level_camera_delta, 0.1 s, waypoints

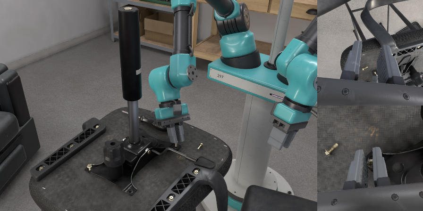R 56 622 802, 20 85 -49, -93 0 -37, 12. L 314 522 659, -26 95 -15, -76 -30 -57, 27. Camera 1450, 0 53 85, 100 0 0

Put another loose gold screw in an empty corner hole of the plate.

R500504500500500499496 L499499500501499500500
